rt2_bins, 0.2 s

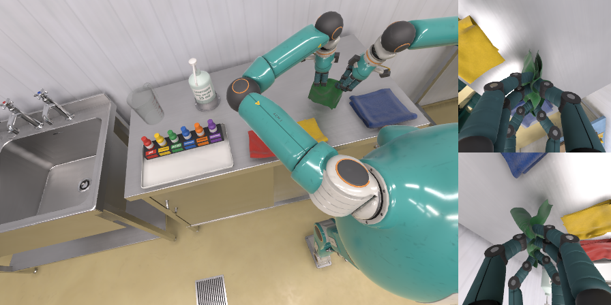R 437 10 1040, 35 24 -91, -84 51 -19, 0, tips 0 -10 146, 12 4 146, -12 3 147. L 474 69 1050, 16 -16 -97, 84 -50 22, 0, tips 0 5 145, 12 -9 145, -12 -7 148. Base. Camera -119 417 1665, 53 6 -85, -18 -97 -18

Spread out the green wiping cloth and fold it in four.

0 127 122 129 118 122 154 255 128 128 128 128 128 128 128 128 128 121 125 128 118 122 153 255 128 128 128 128 128 128 128 128 128 128 128 128
